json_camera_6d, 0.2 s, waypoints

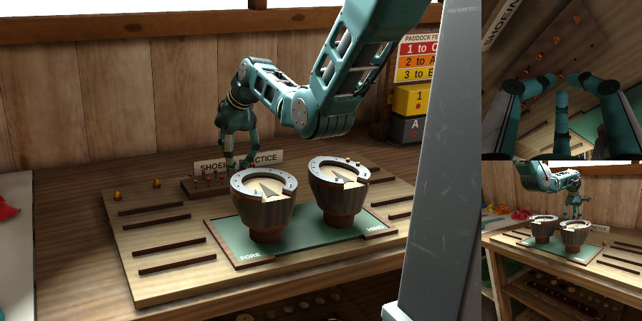R -12 6 1184, 0 93 37, 64 29 -71, 18, tips 0 -17 152, 15 9 152, -15 9 153. Base. Camera 1417, 0 -92 -38
{"arm": {"position": [-0.012, 0.006, 1.184], "rotation": [0.769, -0.237, 0.594, 0.640, 0.288, -0.713], "gripper": 0.018, "thumb": [0.000, -0.017, 0.152], "index": [0.015, 0.009, 0.152], "middle": [-0.015, 0.009, 0.153]}, "base": [0.000, 0.000, 0.000]}

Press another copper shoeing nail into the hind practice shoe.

{"arm": {"position": [-0.013, 0.006, 1.185], "rotation": [0.769, -0.237, 0.593, 0.639, 0.295, -0.710], "gripper": 0.017, "thumb": [0.000, -0.016, 0.153], "index": [0.014, 0.008, 0.153], "middle": [-0.014, 0.008, 0.153]}, "base": [0.000, 0.000, 0.000]}
